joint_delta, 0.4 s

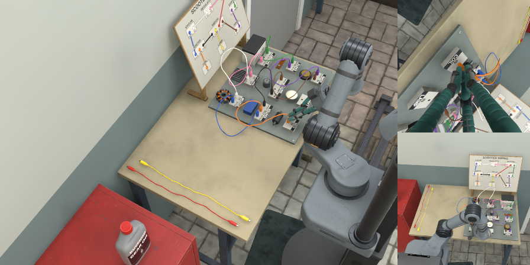R joints 27 64 36 135 39 55 -157, 369 -253 54, 59 30 -75, -12 95 28, 8. Torso joints 771. Base. Camera 2 911 1653, 34 -46 -82, -85 -52 -6

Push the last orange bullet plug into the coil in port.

R496504499499500500501511 T499 B500500500
